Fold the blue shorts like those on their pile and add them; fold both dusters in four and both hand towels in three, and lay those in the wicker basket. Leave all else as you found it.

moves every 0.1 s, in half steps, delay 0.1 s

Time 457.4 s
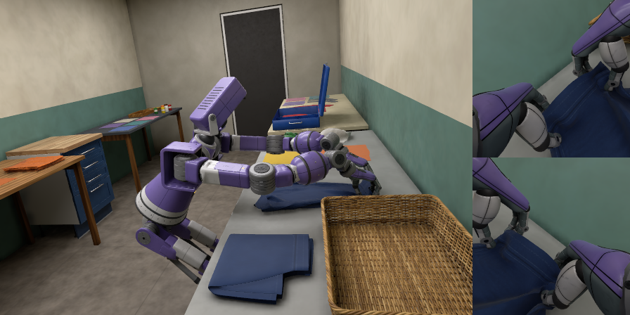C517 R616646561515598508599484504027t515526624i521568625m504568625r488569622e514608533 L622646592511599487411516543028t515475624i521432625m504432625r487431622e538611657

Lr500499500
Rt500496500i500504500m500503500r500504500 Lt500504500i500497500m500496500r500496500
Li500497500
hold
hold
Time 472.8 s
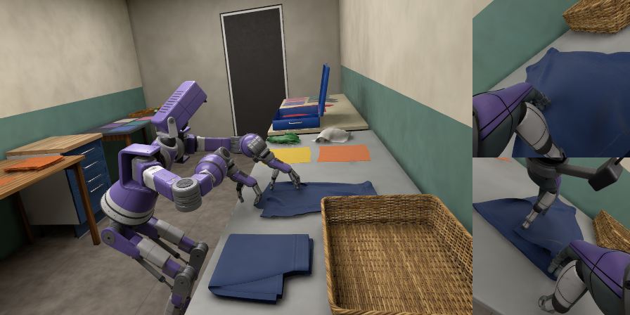C517 R499647579496600500598504481045t515517624i521577625m504577625r488578622e448607513 L539646599501600500402501519096t515510624i521396625m504396626r487395622e492611675

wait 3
R500502500 L500502500
R500504500 L500504500
R500504500 L500504500
R500504500 L500504500
hold
R500502500 L500502500
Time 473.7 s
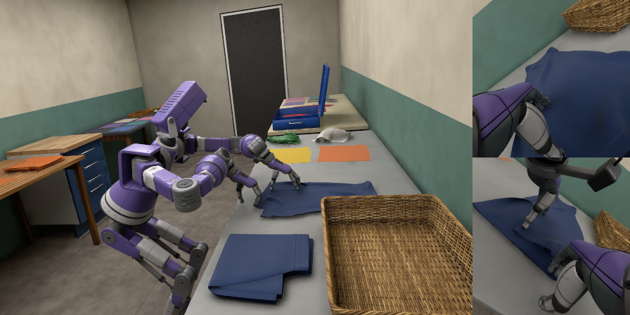C517 R499648579496600500598504481045t515517624i521577625m504577625r488578622e447608513 L539646599501600500402501519096t515510624i521396625m504396626r487395622e492611676

R500502500 L500502500
R500504500 L500504500
R500504500 L500504500
hold
R500502500 L500502500
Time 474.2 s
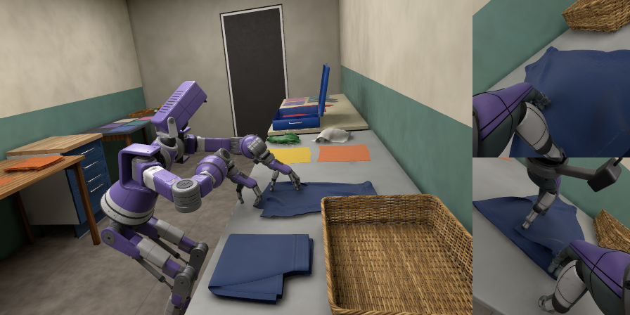C517 R499648579496600500598504481045t515517624i521577625m504577625r488578622e447608513 L539647599501600500402501519096t515510624i521396625m504396626r487395622e492612676

R500504500 L500504500
R500504500
R500504500 L500504500
hold
R500504500 L500504500
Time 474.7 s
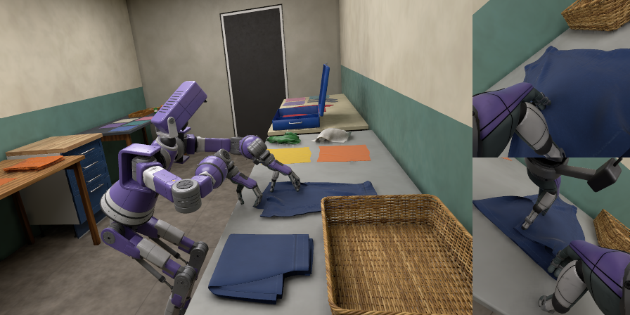C517 R499649579497600500598503481045t515517624i521577625m504577625r488578622e447609513 L539648599501600500402501519096t515510624i521396625m504396626r487395622e492612676

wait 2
Ri500500501
hold
Ri500501501m500501501
Ri500501500
L502502501
hold
L500504500
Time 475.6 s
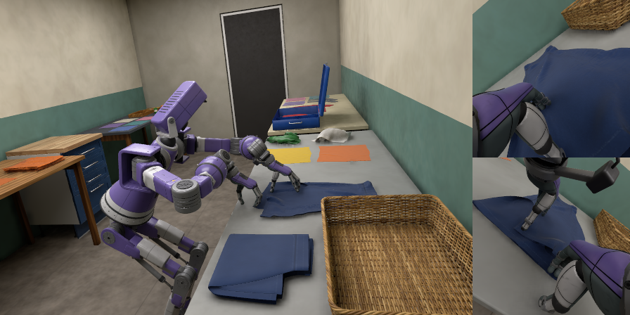C517 R499649579497600500598503481044t515517624i521576626m504577626r488578622e447609513 L539648599501600500402501519096t515510624i521396625m504396626r487395622e492612676

Ri500501500 L500504500
L500504500
R500502500
L500504500
Ri500502500
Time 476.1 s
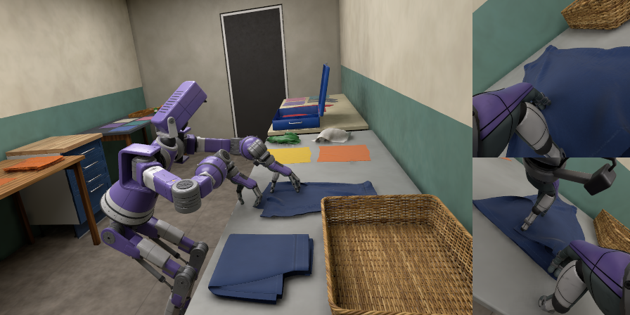C517 R499649579497600500598503481044t515517624i521577625m504577626r488578622e447609513 L539649599501600500402501519096t515510624i521396625m504396625r487395622e492613676

Rm500501500
Lm501500500
L501502503
Rm500501500 L502502505499502502500
R500504500i501500500 L502502510499504502500t499501500
L502502514500506500500
R500502500 L503504521502508501500
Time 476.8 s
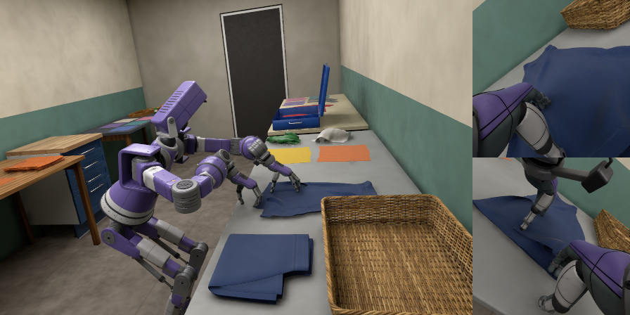C517 R499649579497600500598503481045t515517624i521577625m504577625r488578622e447609513 L539649600501600499402501521096t516511623i521396625m505395625r487395622e492613678

Rm499501500 L504502526502508501500m499500500
L503502528500508500500t499499500
L505502528500510500500
Ri499500500 L505502528500510500500m498501500
L505502528500510500500
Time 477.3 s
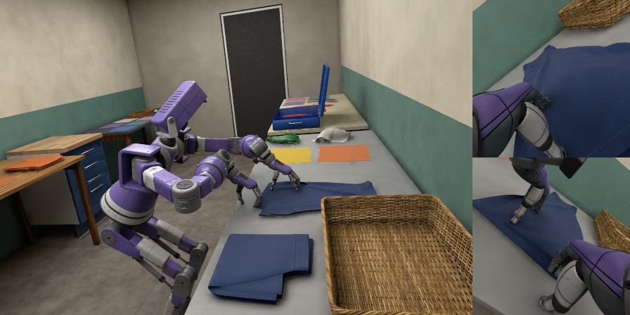C517 R499649579497600500598503481045t515517624i522577625m503578625r488578622e447609513 L540649606501600500404501529096t516511623i521396625m505395625r487395622e490613684

L505502528499508502500t498499500
Rm501500500 L505502528499508502500
L505504528502510501500
L505504528502510501500t501500500r500500499
Ri500500501 L503502528499508502500
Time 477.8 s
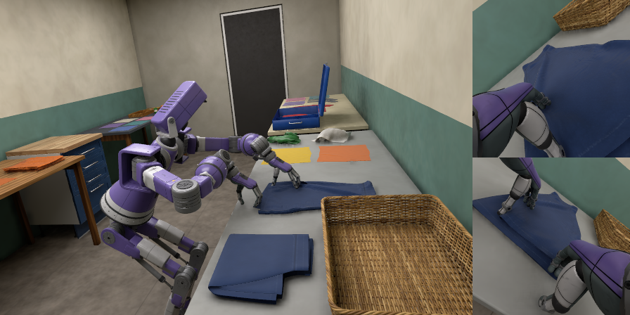C517 R499649579497600500598503481045t515517624i521577625m504578625r488578622e447609513 L541649613501600500407501537096t514510623i521396625m504395625r487395622e488613692

Rm500500501 L504502526499508502500
L504502524502508501500m499502500
L503502517502506501500r500500501
Rm500499500 L503502512
L501502507499502502500m499502501
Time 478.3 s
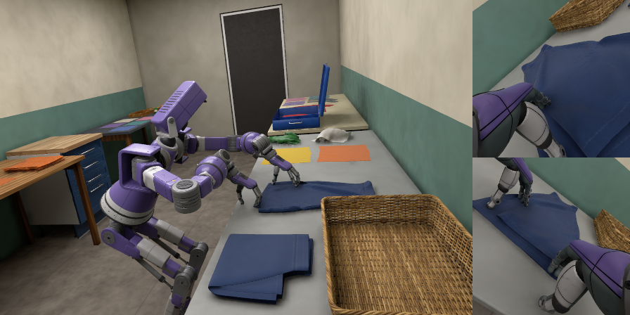C517 R499649579497600500598503481045t515517624i521577626m504577626r488578622e447609513 L542650620501600500410501544096t515510623i521396625m504396625r487395621e486613697

Ri500500499
hold
hold
Lm501500500
Li500502500r500501500
L500498500
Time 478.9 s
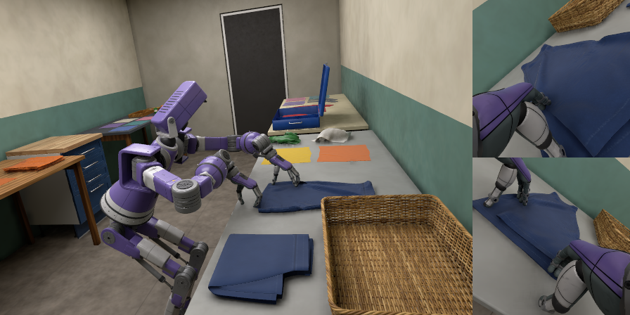C517 R499649579497600500598503481045t515517624i521577625m504577626r488578622e447609513 L542650620500600500411501545096t515510623i521395625m503397626r487395622e485614698

L500494500500498500500t500498501i500503501m501502500r500502500
L498488499t500495502i500504501m500501500r500506500
L496482500501496498500t500490503i500506502m500502500r500507500
L494476499501496498500t500483503i500510502m500504500
Rm500500499 L492472498501494498500t500475502i499513502m500507500
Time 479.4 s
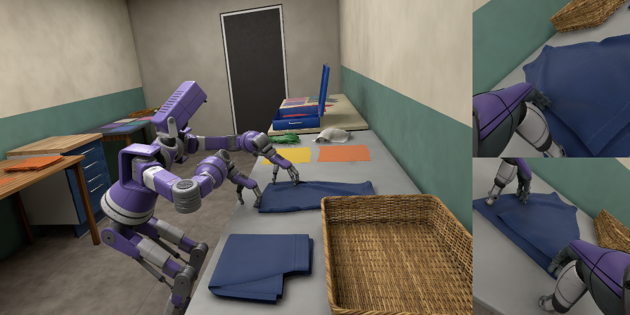C517 R499649579497600500598503481045t515517624i521577625m504577625r488578622e447609513 L541648621501600500410501543091t515505625i521401626m504398625r487401622e486613698

L490478498500494500500t500478501i499512502m500507501
L493490497500494500500t500511497i500496498m500503500
L496498498t500515499i501492499m500501500r500504500
Ri499500501 Lt500520497i501488497m500499499r500499500
Rm500500501 Lt500508499i500496499r500500499
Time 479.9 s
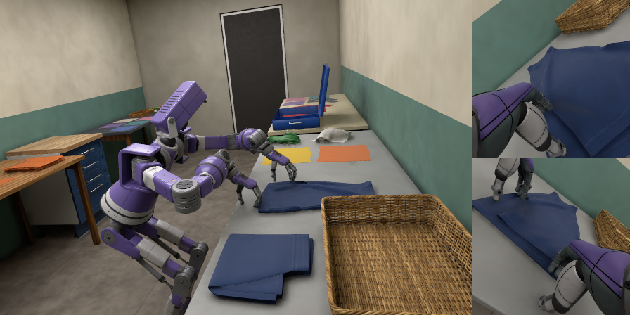C517 R499649579497600500598503481045t515517624i521577625m504577625r488578622e447609513 L539643620502600500408502539074t515495626i521407627m504405626r487404622e486611698

R500500500 L500500500t500506499i500496499m500500499
Lt500498499i500503499m500506500r500507500
Lt500491499i500509499m500512500r500512500
Li500511500m500513501r500513500
Ri501500500 Lt500490499i500512500m500512500r500512500
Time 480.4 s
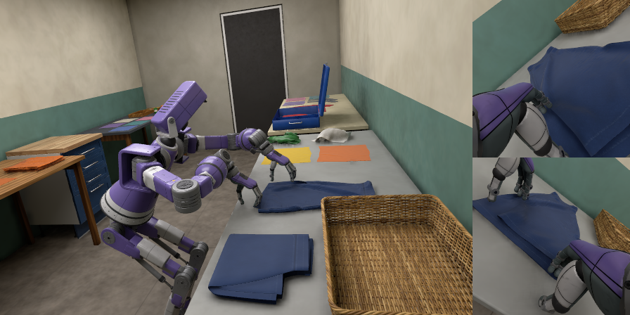C517 R499649579497600500598503481045t515517624i520577626m504577625r488578622e447609513 L539643620502600500408501539077t515500625i521406625m504410625r487410622e486611698

Lt500488500i500513500m500505500r500505500
Lt500489500m500505500r500505500
Ri500500499 Lt500491500i500503500m500504500
Lt500501500i500500501m500501500r500501500
Lt500501500i500501500m500501500r500501500
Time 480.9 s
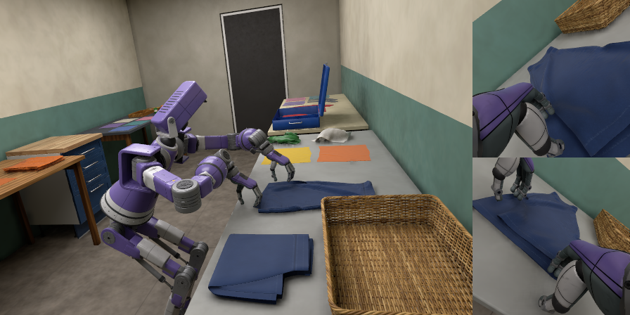C517 R499649579497600500598503481045t515517624i521577626m504577625r488578622e447609513 L539643620502600500408501539047t515484624i521422625m504423625r487422621e486611698

L500502500t500492499i500507499m500503499
L500504500t500499500i500501500m500501500
L500506500t500500501i500499500m500499500
Ri500499500 L500506500t500503501
L500506500t500501500m500499500
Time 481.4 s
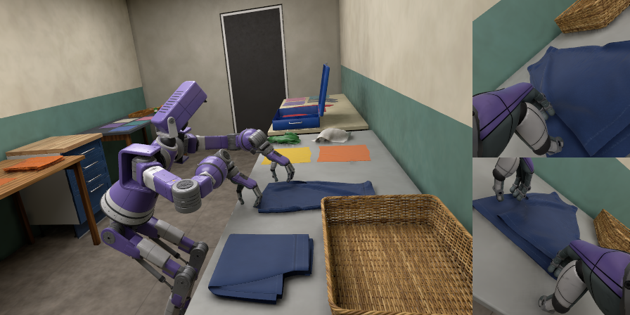C517 R499649579497600500598503481045t515517624i521577625m504577625r488578622e447609513 L539644620502600500408501539043t515482624i521424625m504424625r487423621e486611698

L500506500
Li500501500
Ri500500501 L500504500
L500504500
Rm499500499 L500506500
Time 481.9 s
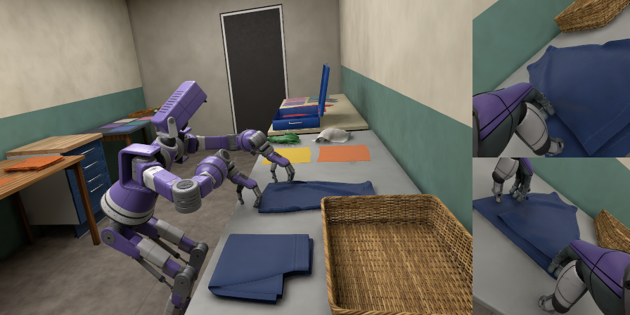C517 R499649579497600500598503481045t515517624i521577625m504577625r488578622e447609513 L539645620502600500408501539045t515483624i521423625m504423625r487423621e486612698

hold
L500504500
Rm500500501 L502504501
Rm501500501
Ri499500499
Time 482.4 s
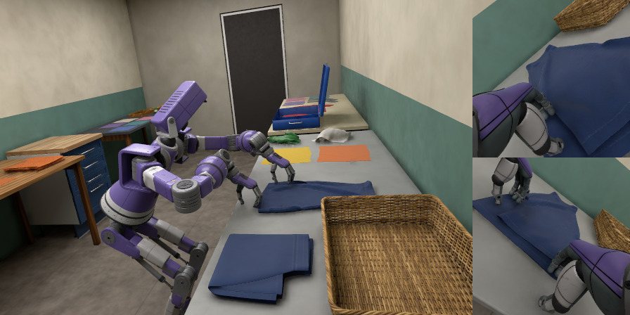C517 R499649579497600500598503481045t515517624i521577626m503577625r488578622e447609513 L539646620502600500408501539045t515483624i521424625m504423625r487423621e486613698

hold
hold
L499498497
L495494496500498500500
Ri501501500 L491490496498496499500
L489484495498494499500
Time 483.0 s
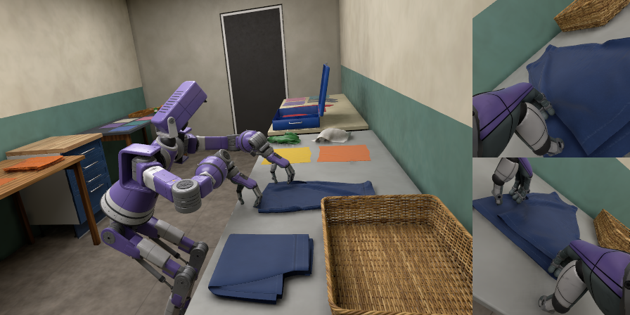C517 R499649579497600500598503481044t515517624i520577625m504577625r488578622e447609513 L539645620502600500407502538045t515483624i521424625m504423625r487423621e486612698

Ri501501501 L484484493498494499500
L479484488498492499500
L474492486501490498500
L472496485501488498500
L468502483500488500500
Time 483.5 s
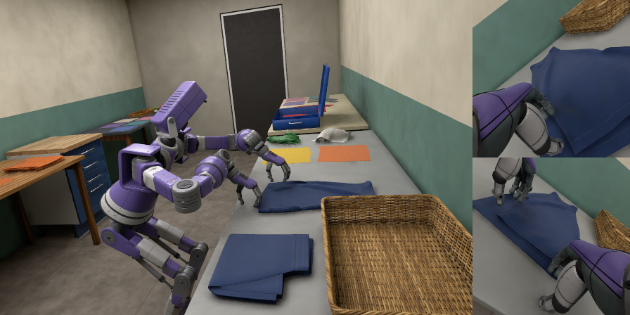C517 R499649579497600500598503481045t515517624i521577626m504577625r488578622e447609513 L534642617503600499405503531045t515483624i521424625m504423625r487423621e487612696

L465502484500488500500
L471500487500488500500
L476500489500488500500
L484508493500492500500
Ri500500499 L491518496
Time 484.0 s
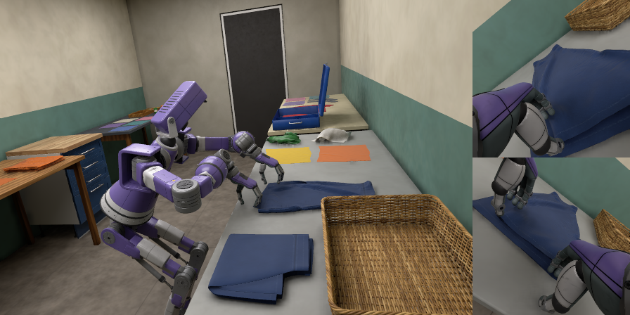C517 R499649579497600500598503481045t515517624i521577626m504577625r488578622e447609513 L526642613504600499402504521045t515483624i521424625m504423625r487423621e488613692

L495524498
Rm499500500 L496524498
L498518499
L500512500
Ri500500501 Le500494504
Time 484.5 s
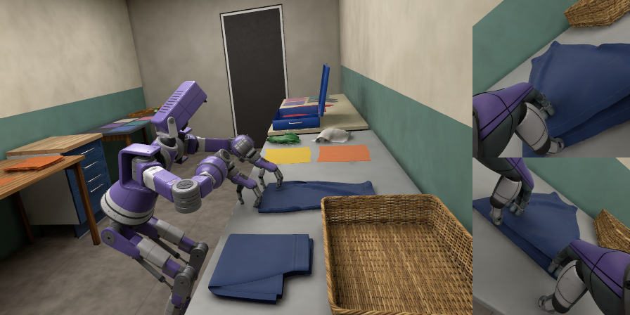C517 R499649579497600500598503481045t515517624i521577625m504577625r488578622e447609513 L525648613504600499402504520045t515483624i521424625m504423625r487423621e488616692

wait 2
L500502500
Rm501500500
hold
Ri500501500
L500502500
L500504500
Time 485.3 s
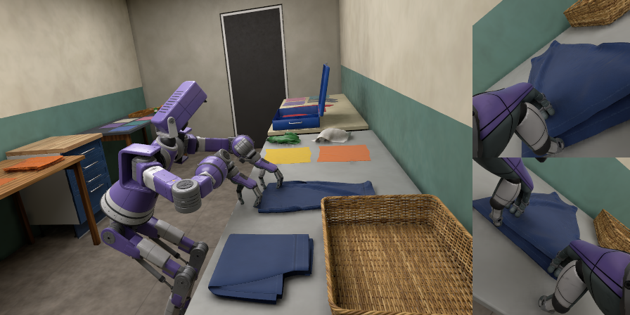C517 R499649579497600500598503481044t515517624i521577626m504577625r488578622e447609513 L525648613504600499402504520045t515483624i521424625m504423625r487423621e488615692

L500506500
L500506500
L500506500
hold
L502504501
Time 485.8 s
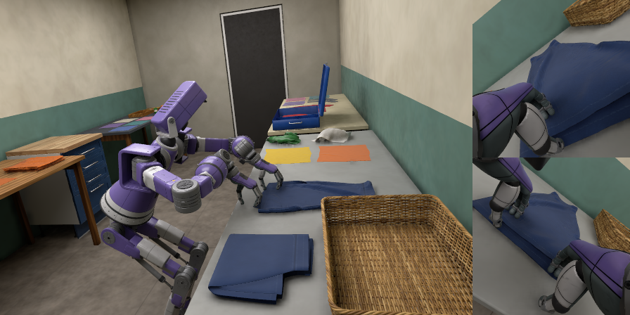C517 R499649579497600500598503481045t515517624i521577626m504577625r488578622e447609513 L525649613504600499402504520044t515483624i521424625m504423625r487423621e487616692

Ri500500499
L500504500i500499500
Rm499501499
hold
Ri500500501m499501500 Lm500500501
Rm500500501
Lt499501501i500499501
hold
Rm501499500 Lm500499500
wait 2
Lt499501499
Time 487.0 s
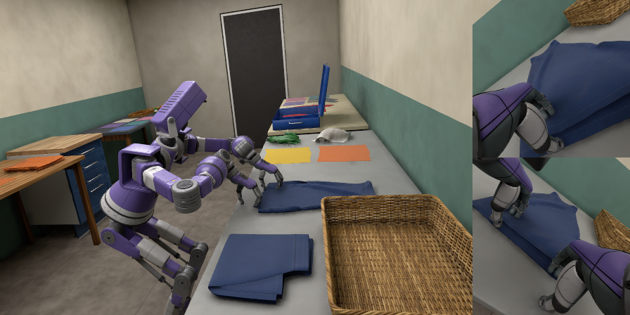C517 R499649579497600500598503481045t515517624i521577626m504577625r488578622e447609513 L525649613504600499402504520045t515483625i521423626m504423625r487423621e487616692

L500506500499500502500i500500499
L502504501500500504500t500502499
L502502501502500505500
L501502498502500505500t500501500
Rm499500500 L503502499502500505500t500498500m500501500r500504500
L504504500t501492500i500504500m500502500r500505500
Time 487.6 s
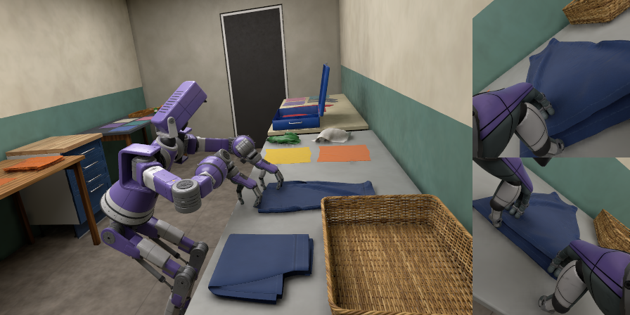C517 R499649579497600500598503481044t515517624i521577626m504577625r488578622e447609513 L525649613501600500402501520046t515484624i521423625m504423625r487423621e488615692

L504504500t501487499i500506500m500503500
Ri500500499 L505504498t501486498i500508499m500504499r500503500
L505504498t500488498i500508499m500505499r500504500
L505504498499500502500t500492498i500508499m500505499r500505500
Lt500494499i500506499m500504500r500505500
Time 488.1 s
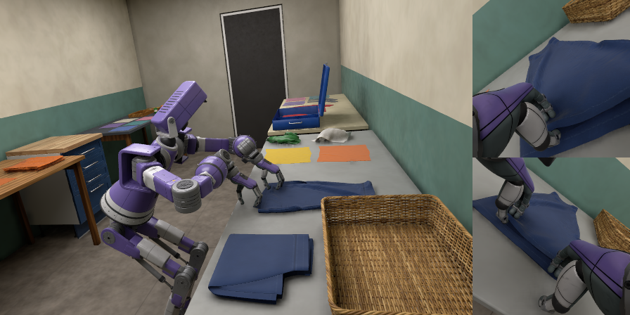C517 R499649579497600500598503481044t515517624i521577625m504577625r488578622e447609513 L527649613500600500402500520023t516468622i521431624m504429624r487430621e488615691

L503504499t500496499i500505499m500504500r500504500
Rm501500500 L505504498t500496499i500505499m500504500r500504500
Ri500500501 L505502498
L505502498t500497500i500503500m500503500r500503500
Lt500497500i500503500
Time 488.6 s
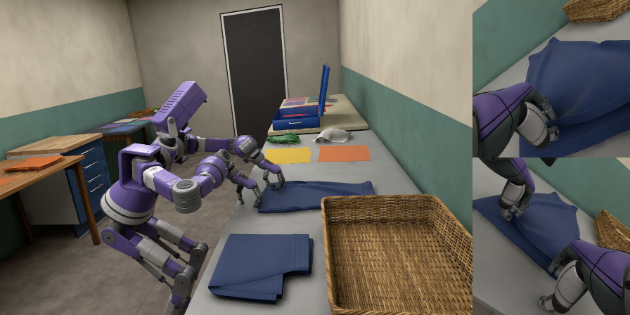C517 R499649579497600500598503481044t515517624i521577625m504577625r488578622e447609513 L528650612500600500402500520011t516462621i521438623m504435624r487436621e488615691

L504504500m500502500r500502500
Rm500501501 L505504498t500497500i500503500m500502501r500503500
L505502498i500503500m500502501
L505502498t500497499m500502500r500503500
Rm499501500 L505504498t500496499i500503500m500502500r500503500
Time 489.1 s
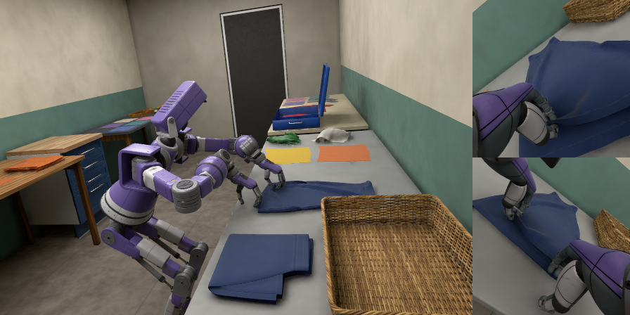C517 R499649579497600500598503481044t515517624i521577626m504577626r488578622e447609513 L529650612499600500402499520004t516459621i521442623m504439624r487440621e488615690

L505504498m500502500
Ri500501500 L504504500
Lt500495498i500503499m500502500r500502500
hold
L502502501
hold
Rm501500500 L502504501
hold
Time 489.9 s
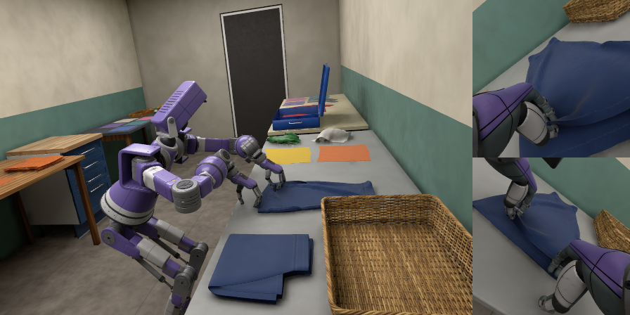C517 R499649579497600500598503481045t515517624i521577626m504577625r488578622e447609513 L530650612499600500402499520002t516460621i521444623m504442624r487444621e488615690

Lt500494498
Ri500500499
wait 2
L502500501
Ri500500501m499500500 L501496503
L501490503500502500500
R500502500 L500484504
L500480509501504498500m500502500r500501500
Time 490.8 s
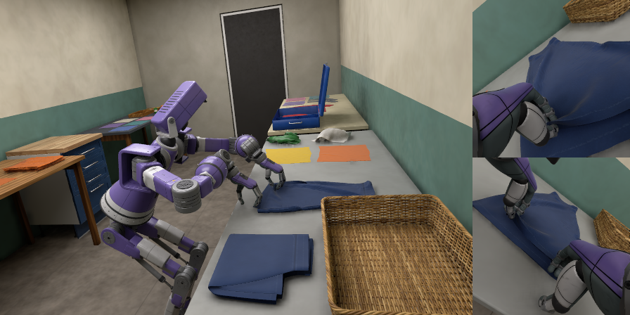C517 R499649579497600500598503481045t515517624i521577625m504577625r488578622e447609513 L530649612499600500402499521001t516459621i521443623m504442624r487444621e488615690

L500478513501504498500
L501484516500504500500
L501490518500504500500i499504499
L500496524500506500500
Rm501500500 L500496529500506500500
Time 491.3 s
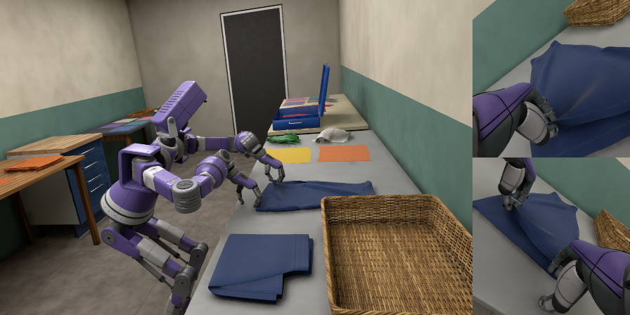C517 R499649579497600500598503481045t515517624i521577625m504577625r488578622e447609513 L530645616500600500403500524001t516459621i521443624m504442624r487445621e488613693

L501498531500504500500t500494498i500504499
L501498531500504500500
L502498529500506500500
L504500526t501493498m500502499
L503506523502504501500
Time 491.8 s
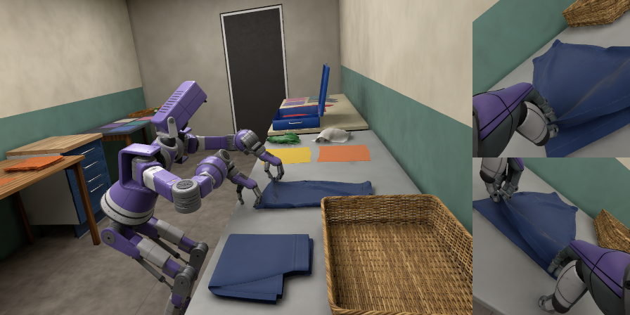C517 R499649579497600500598503481045t515517624i521577626m505577625r488578622e447609513 L530644623500600500404500529001t516459622i521443624m504442624r487445621e484613701

Rm499500500 L504514520r500501500
L504518515500502500500i500505499
L503518512500502500500
L501512507
L501508503m500503499
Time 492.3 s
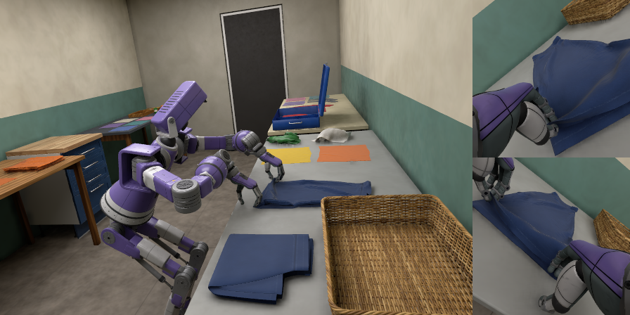C517 R499649579497600500598503481044t515517624i521577625m504577625r488578622e447609513 L531647628500600500405500531001t516459622i521443625m504442624r487446621e482614706

Lr500501500
L500502500
Lt500492497i500505498
hold
Ri499501499 L499500502
R498500499500500500500 L497500503t500493498
R496498500m501500500 L495500502
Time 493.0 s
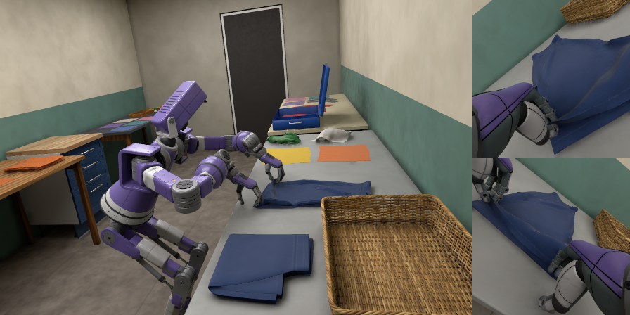C517 R499649579497600500598503481044t515517624i521577625m504577625r488578622e447609513 L531648628500600501405500531001t516459622i521444624m504443624r487447621e481614706

R493494501499502497500 L489500504t500498499i499501499m500499500r500496501e496494509
R490490502500502496500t500499500i501500500m500501500r500501500 L484500506t499504501i499498500m500498501r500494500e494492513
R492484503500500496500i501500501 L482498505t499514502i500490501m500491501r500487500
R496478500500500496500t500497500i501502501m500502500r500502500 L484496506t499509502i500495501m500496501r500494500
R498472499 L487486505t500512501i500492501m500492500r500491500
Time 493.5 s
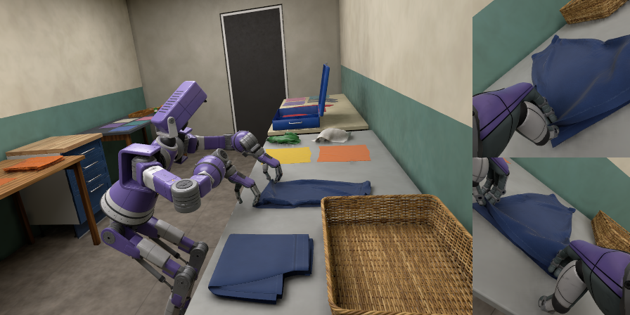C517 R497647579499600500598501480046t515517624i521578625m504578625r488578622e447608513 L528648629500600500405500531009t515463623i521440625m504440625r487440622e480613708

R498470499t500497500i500502500m500503500r500503500 L489478504t500503500i500499500m500498500r500498500
R499468497 L493470501t500507500i500494500m500494500r500493500
R500468496t500498500i500502500m500502500r500502500 L495468502t500501500i500499500m500499500r500499500
R501474494t500498500i500502500m500502500r500502500 L497470501t500507500i500493500m500494500r500494500
R498480495t500498500i500502500 L497476501t500502500i500498500m500498500r500498500
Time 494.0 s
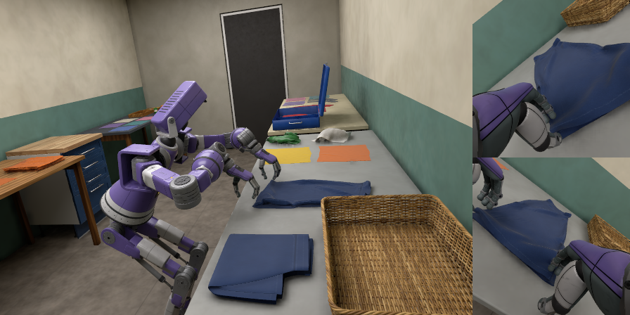C517 R497639578500600500598500480052t515513624i521580625m504581625r488581622e447604512 L526642630500600501405500531028t515475624i521432626m504432625r487431622e480611709

R500482496 L500480500t500507500i500493500m500493500r500493500
R502482495t500498500i500501500m500501500r500501500 L503482499500502500500t500502500i500499500m500498500r500498500
R505486494 L503484499t500507500i500494500m500493500r500493500
R505486494i500501500m500501500r500501500 L504486500t500502500i500499500m501499500r500499500
R508486493 L504486500t500507500i500493500m501494500r500494500
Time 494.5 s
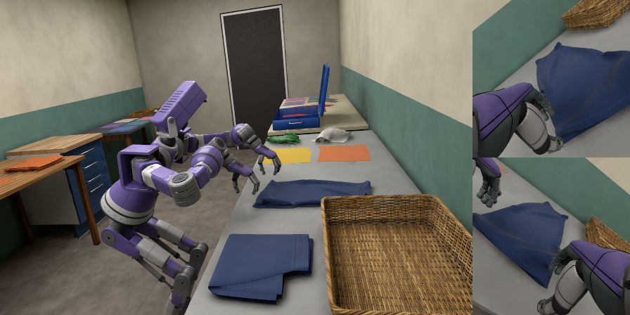C517 R497634577500600500598500480057t515511624i521582625m504583625r488583622e447601512 L526636630500600501405500532042t515482624i521425626m504424626r487424622e481609708

R510486492i500501500m500501500r500501500 L507484499t500502500i500498500m500499500r500499500
R510488492 L509484500500502500500t500507500i500493500m500493500r500493500
R510488492t500499500i500501500m500501500r500501500 L510486498t500501500i500499500m500498500r500498500
R515488491 L510486498t500505500i500495500m500495500r500495500
R518488490t500498500i500502500m500501500r500502500 L510486498t500502500i500498500m500498500r500498500
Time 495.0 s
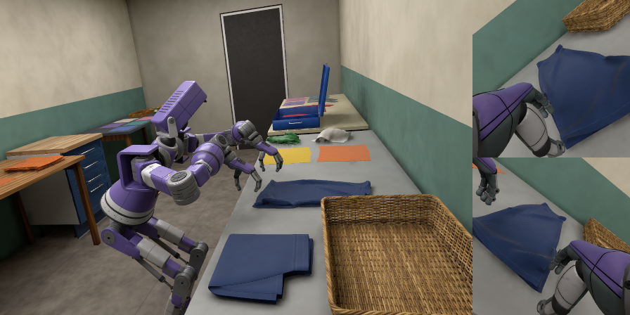C517 R500631575500600500598500480058t514510624i521584625m504584625r487584622e446600511 L528632630500600500406500533054t515487624i521419626m504419626r487418622e482607707

R518490489i500501500m500501500r500501500 L512486497498502499500t500504500i500496500m500497500r500497500
R518490489i500501500m500502500r500501500 L515488496t500502500i500498500
R521490488m500501500 L517488497t500502500m500498500r500498500
R523490488t501499500i500501500m500501500r500501500 L517488497t500502500i500499500m500498500r500498500
R526490487 L519488498
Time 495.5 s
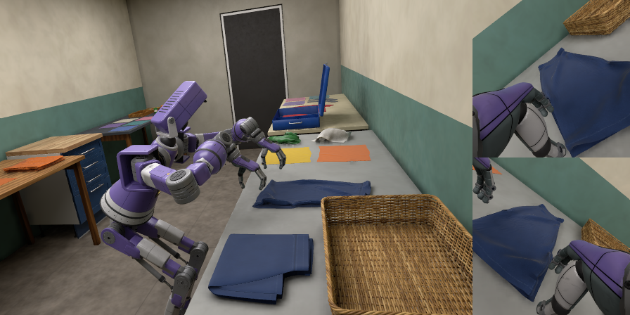C517 R504628572500600500598500480061t514509624i521585625m504585625r487585622e446599511 L531629629500600500406500534061t515491624i521415626m504415626r487415622e483606705

R526490487t500499500i500501500m500501500r500501500 L519490498500502500500i500498500
R526492486 L520488496i500499500r500499500
R529492485t500499500i500501500m500501500r500501500 L522490495t500501500i500499500m500499500
R532492484 L524490496e508488488
R532494484t500498500i500502500m500501500r500502500 L524492496i500499500m500499500r500499500e508486488
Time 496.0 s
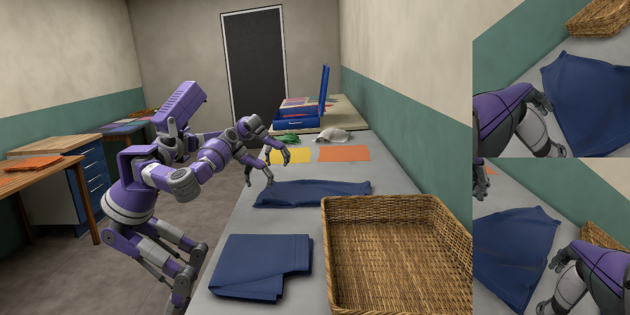C517 R512626568500600500598500480063t515508624i521586625m504586625r487586622e447598512 L536626628500600500406500535064t515493624i521414626m504414626r487413622e485604702

R532494484 L527492495500502500500m500499500
R533494485m500501500 L529492494t500501500i500499500m500499500r500499500
R536496484m500501500 L529494494r500499500
R537496482t500499500m500501500r500501500 L532494493t500502500i500499500m500499500r500499500
R537496482m500501500 L532494493
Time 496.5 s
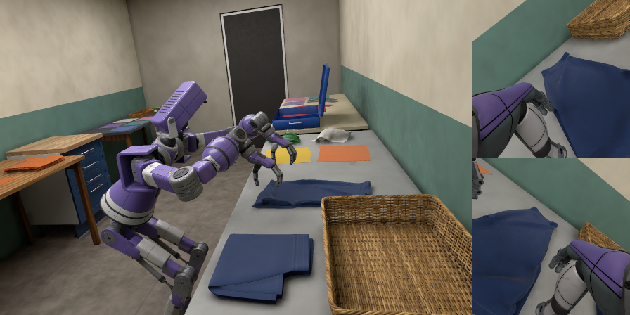C517 R521624564500600500598500480066t515506624i521588625m504587625r487588622e449598513 L544624627500600500407500536066t515494624i521413626m504413625r487412622e487602698

R540496481i500501500m500501500 L535494492i500499500m500499500r500499500
R541498482 L536496492500502500500m500499500
R540498481t500499500m500501500r500501500 L534498493i500499500m500499500r500499500
R533500485 L529500494
R527500488 L524500496
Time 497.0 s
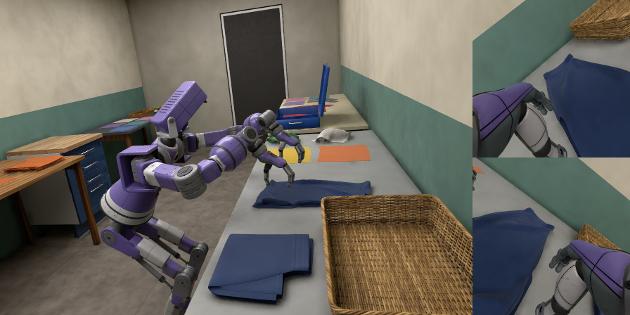C517 R531623559500600500598500480068t515505624i521588625m504588625r487589622e452597516 L553623625499600500407499537068t515495624i521412626m504411625r487411622e490601692

R519500491500500500500 L517500497
R511500494 L512498499
R505500498
L503500499
hold
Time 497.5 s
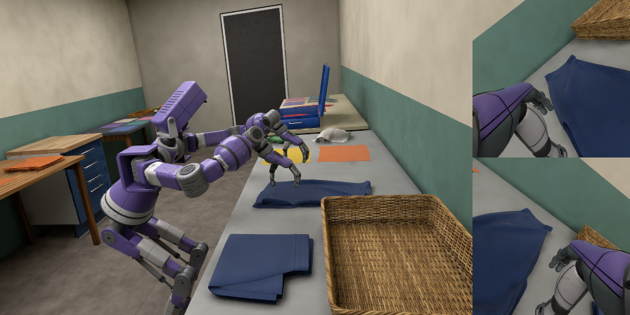C517 R536623557500600500598500480069t515505624i521588625m504589625r487590622e454597518 L557623624500600500407500536069t515495624i521411626m504411625r487411622e491600689

hold
R504500502 L503502497
R509502504500502500500 L507502494
R516506507500504500500 L516506490
R524508511500506500500 L524508487499500497500
R532514517501506498500 L530514483
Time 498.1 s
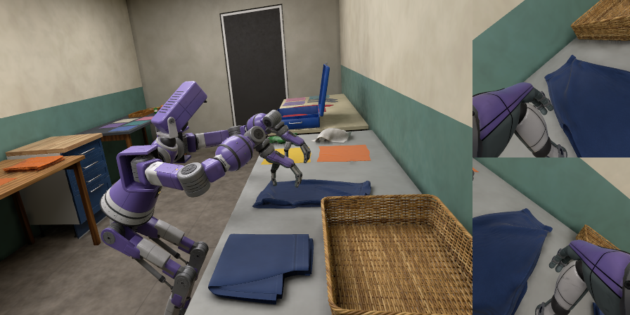C517 R537624558500600500598500479069t515505624i521588625m504589625r487590622e455597519 L559623623500600500407500536069t515495624i521411626m504411625r487411622e491601687

R535518520501508498500 L535518481
R537522519500510500500 L538522480
R536522518498510499500 L533524480
R532526517499508497500 L530528483
R527528517499508497500 L527528484499500497500
